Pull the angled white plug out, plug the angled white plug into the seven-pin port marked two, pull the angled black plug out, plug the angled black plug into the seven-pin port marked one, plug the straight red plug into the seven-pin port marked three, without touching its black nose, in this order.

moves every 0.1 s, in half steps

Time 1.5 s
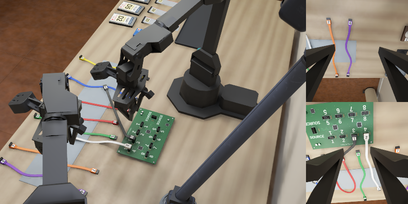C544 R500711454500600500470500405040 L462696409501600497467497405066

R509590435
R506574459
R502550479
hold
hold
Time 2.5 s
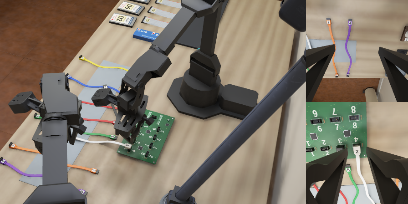C544 R500727447498600501473500404028 L461696409501600497467497405066

R480550508
R483548506500496504500
R487538505501498502496
R489524501
R494514501
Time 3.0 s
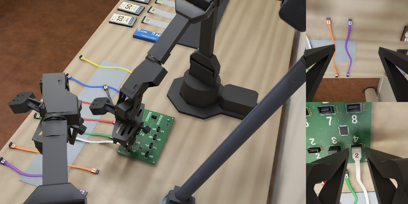C544 R498735448497600502475501403024 L461696409501600497467497405066

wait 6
R494490501499500503500
R494484501497500504500
hold
R493484499
hold
hold
R493484499497500504476
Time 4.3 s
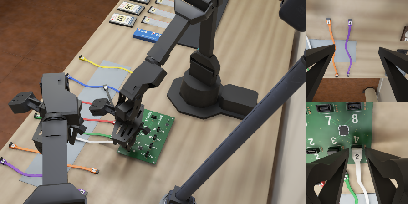C544 R498736448497600502475502403024 L461696409501600497467497405066

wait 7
R489478497496500505500
R485472492495500507500
R481464489493500508500
R478456489492500511500
R481452489493500508500
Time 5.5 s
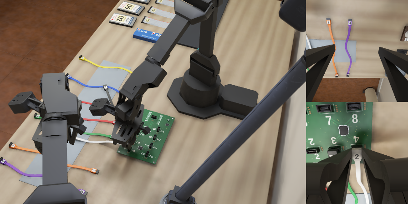C544 R498736448497600503475502403013 L461696409501600497467497406066

R486448494
R495444512495500507500
R504448534497500504500
R515464560
R522478578
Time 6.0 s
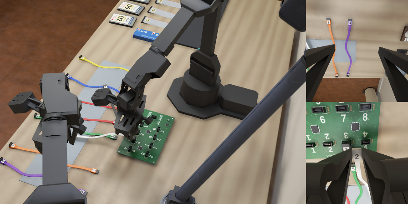C544 R499730454496600503475502403013 L461696409501600497467497406066

R524490578
R521500568
R516510548
R508518529498500501500
R503516514
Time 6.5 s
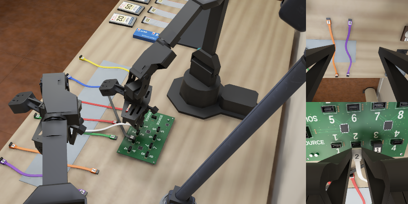C544 R503732465497600503475502403013 L461696409501600497467497406066

R498510505
R499508503500500500500
R498506501
R498504501
hold
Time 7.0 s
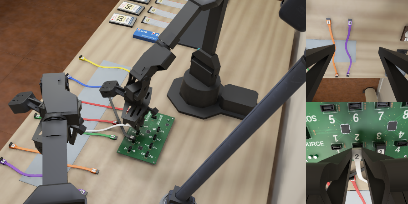C544 R503734465497600503475502403013 L461696409501600497467497406066

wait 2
R497498499498500501500
hold
R500502500
R500504500
R501508502
R503512505501502497500
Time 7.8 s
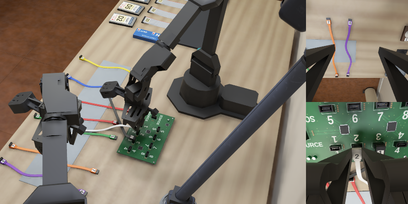C544 R504734465497600502475501403013 L461695409501600497467497406066

R506516508
R512520510504502494500
R514522511
R518524513505502493500
hold
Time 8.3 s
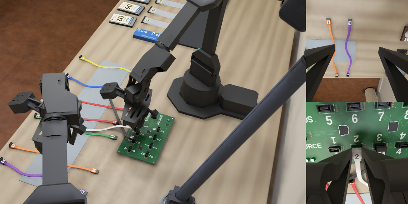C544 R504736465497600502475501403013 L461695408501600497467497406066

R514516511
R505504506503500496500
R496494502500500500500
R496492500499500503500
hold
R495490498
hold
R495490498499500503511
hold
R495490498
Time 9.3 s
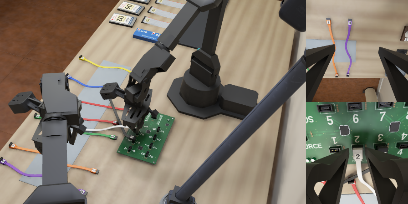C544 R504736465497600502475502403024 L461695408501600497467497406066

hold
R493488495
R489472483496500505500
R484456470495500507500
R476458449495500507500
R475472439496500505500
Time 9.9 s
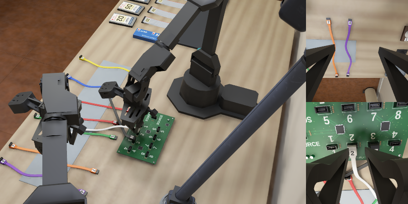C544 R502732462496600502474501403024 L461695408501600497467497406066

R476494445497498504500
R482510460
R489512474
R492510484
hold
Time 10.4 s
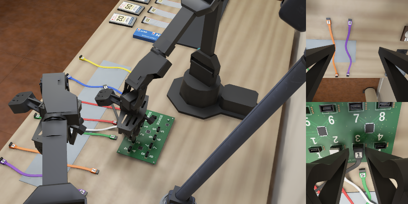C544 R501735457497600502475501403024 L461695408501600497467497406066

R495498491
R496496493498500501500
hold
hold
R496494493499500503476
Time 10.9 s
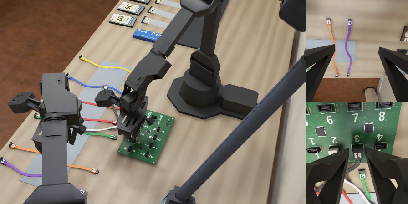C544 R501736457497600502475501403024 L461695408501600497467497406066

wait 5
R495488491497500504500
R492482488496500505500
R488472486495500507500
R485462483493500508500
R487454484
R491450491
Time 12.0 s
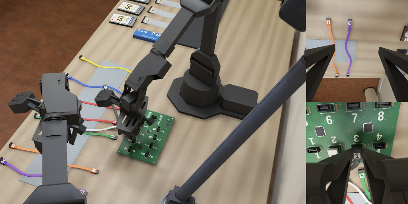C544 R501735457496600503474502403013 L461695408501600497467497406066

R499446507494500505500
R508454529497500504500
R518468556
R524480578
R524490582
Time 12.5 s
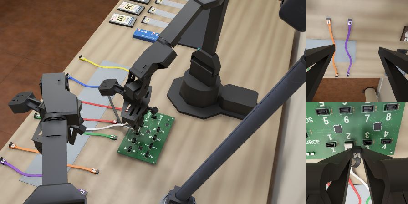C544 R503729463496600502475501403013 L461695408501600497467497406066

R520500575
R516512553500500500500
R510520533
R504518516500500500500
R499512507
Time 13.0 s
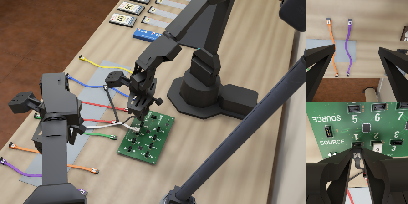C544 R507732473496600503475502403013 L461695408501600497467497406066

R497508504
R496506502500500500500
hold
hold
hold
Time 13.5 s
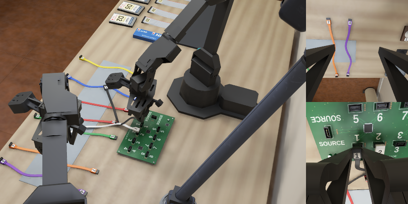C544 R507733474497600503475502403013 L461695408501600497467497406066

hold
R496500500
R493504499499500503500
R493506499
R493508499
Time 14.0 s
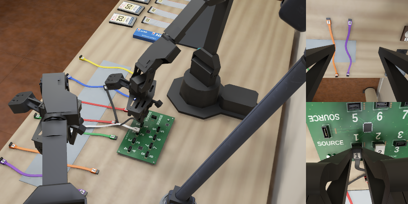C544 R506734473496600503475502403013 L461695408501600497467497406066

hold
hold
hold
R498506501
R502510504500502500500
R505516506501502497500
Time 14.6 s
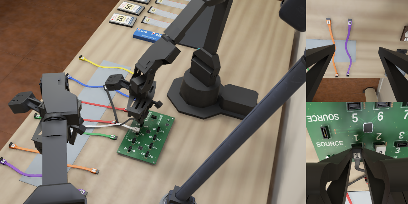C544 R506735473496600502475501403013 L461695408501600497467497406066

R511520508502502495500
R515522508504502494500
R518522509503502492500
hold
R516516510504500494500
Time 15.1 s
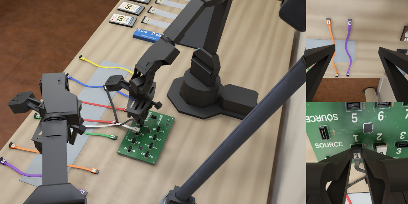C544 R506736473496600502474501403013 L461695408501600497467497406066

R506504504502500499500
R497494499501498502500
R495492498499498503500
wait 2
R494492496499498503511
hold
R494492496
hold
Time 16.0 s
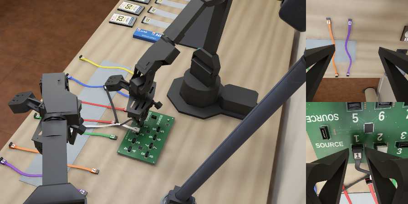C544 R506736474496600502475501403024 L461695408501600497467497406066

R494488496498500501506
R489470497495500494500
R486450498492500484500
R474450511487500471500
R468464525487500462500
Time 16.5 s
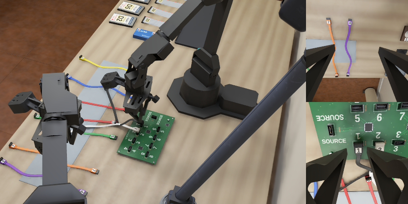C544 R506731475508600500477502403030 L461695408501600497467497406066

R464484539486500455500
R464496548486500451500
R463500550486500451500
R461500551485500449500
R458498551486498451500
